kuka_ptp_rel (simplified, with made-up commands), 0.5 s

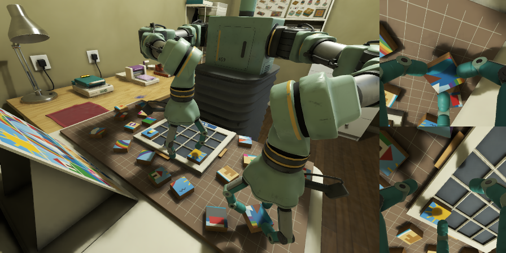R joints 89 -5 -92 63 -124 107 23, 534 93 66, -1 -1 -100, -98 -20 1, 80, tips 0 -47 146, 42 24 147, -42 24 146. L joints 87 43 -92 69 -122 104 45, 594 347 52, -1 -1 -100, 63 77 -1, 45, tips 0 29 132, 28 -14 133, -28 -14 132. Torso joints 302. Base. Camera 845 359 377, -68 -52 -52, -63 78 4

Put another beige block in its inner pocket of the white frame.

R: PTP_REL {A1 0.97, A2 8.12, A3 -1.49, A4 -1.49, A5 1.84, A6 -0.81, A7 -22.24}
R: GRIP(79.2)
L: PTP_REL {A1 -1.48, A2 -0.34, A3 5.12, A4 24.84, A5 -5.23, A6 6.42, A7 38.40}
L: GRIP(29.7)
